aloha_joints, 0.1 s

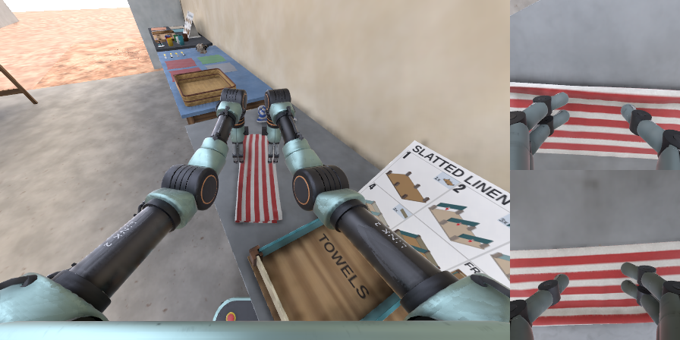R joints 64 -17 41 -7 -106 -166, 665 -72 83, 0 0 -100, -100 1 0, 62, tips 0 -40 145, 12 39 147, -12 39 146. L joints 65 -17 40 -7 -105 -166, 664 65 85, 0 0 -100, 100 1 0, 61, tips 0 40 145, 12 -39 146, -12 -38 146. Torso joints 597. Base. Head 0 48. Camera 131 0 577, 67 0 -74, 0 -100 0
[1.134, -0.299, 0.693, -0.127, -1.840, -2.892, 0.49, 0.000, 0.040, 0.145, 0.012, -0.039, 0.146, -0.012, -0.038, 0.146, 1.125, -0.290, 0.708, -0.129, -1.844, -2.902, 0.49, 0.000, -0.040, 0.145, 0.012, 0.039, 0.147, -0.012, 0.039, 0.146, 0.597, 0.000, 0.000, 0.000, -0.001, 0.838]

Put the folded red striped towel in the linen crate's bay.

[1.103, -0.312, 0.689, -0.137, -1.817, -2.883, 0.49, 0.000, 0.040, 0.145, 0.012, -0.039, 0.146, -0.012, -0.039, 0.146, 1.099, -0.305, 0.696, -0.139, -1.819, -2.890, 0.49, 0.000, -0.040, 0.145, 0.012, 0.039, 0.147, -0.012, 0.039, 0.146, 0.597, 0.000, 0.000, 0.000, -0.001, 0.838]
